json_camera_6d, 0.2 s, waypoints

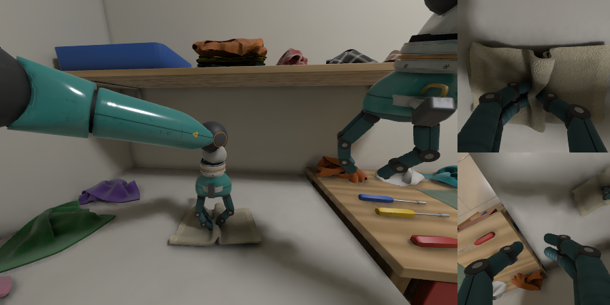R 242 24 265, 3 84 54, -88 -23 41, 31, tips 0 -24 145, 12 23 146, -12 23 146. L -38 189 415, 0 96 29, 100 1 -3, 3, tips 0 11 145, 12 -10 146, -12 -10 146. Base. Head 3 17. Camera 1085, 0 -96 -30
{"right": {"position": [0.242, 0.024, 0.265], "rotation": [-0.473, 0.485, -0.736, -0.881, -0.234, 0.412], "gripper": 0.031, "thumb": [0.000, -0.024, 0.145], "index": [0.012, 0.023, 0.146], "middle": [-0.012, 0.023, 0.146]}, "left": {"position": [-0.038, 0.189, 0.415], "rotation": [0.031, -0.294, 0.955, 1.000, 0.012, -0.029], "gripper": 0.003, "thumb": [0.000, 0.011, 0.145], "index": [0.012, -0.010, 0.146], "middle": [-0.012, -0.010, 0.146]}, "base": [0.000, 0.000, 0.000], "head": [0.052, 0.300]}

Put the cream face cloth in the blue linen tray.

{"right": {"position": [0.242, 0.024, 0.265], "rotation": [-0.473, 0.485, -0.736, -0.881, -0.234, 0.412], "gripper": 0.030, "thumb": [0.000, -0.024, 0.145], "index": [0.012, 0.023, 0.147], "middle": [-0.012, 0.023, 0.146]}, "left": {"position": [-0.038, 0.189, 0.414], "rotation": [0.026, -0.293, 0.956, 1.000, 0.010, -0.025], "gripper": 0.000, "thumb": [0.000, -0.022, 0.124], "index": [0.012, 0.016, 0.132], "middle": [-0.012, 0.015, 0.132]}, "base": [0.000, 0.000, 0.000], "head": [0.054, 0.301]}
